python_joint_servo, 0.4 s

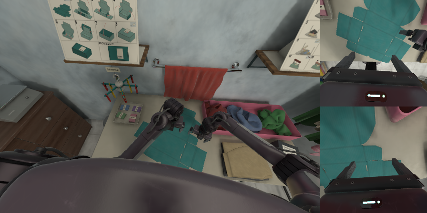R joints 35 41 -63 83 -66 -33 132, 426 -203 90, 1 6 -100, -32 -94 -6, 110. L joints 4 -2 -37 111 0 -115 37, 376 0 277, 0 0 -100, 0 -100 0, 110. Torso joints 887. Base. Head 10 55. Camera 126 11 847, 56 10 -82, 17 -99 0
right.servo_j([0.608, 0.715, -1.100, 1.443, -1.148, -0.579, 2.304])
right.gripper.move(0.110)
left.servo_j([0.061, -0.042, -0.639, 1.941, 0.004, -2.013, 0.637])
left.gripper.move(0.110)
torso.move(0.887)
base.move(0.000, 0.000, 0.000)
head.move(0.173, 0.961)

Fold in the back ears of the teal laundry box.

right.servo_j([0.616, 0.701, -1.112, 1.438, -1.146, -0.592, 2.302])
left.servo_j([0.060, -0.041, -0.639, 1.939, 0.004, -2.010, 0.637])
torso.move(0.888)
head.move(0.172, 0.961)
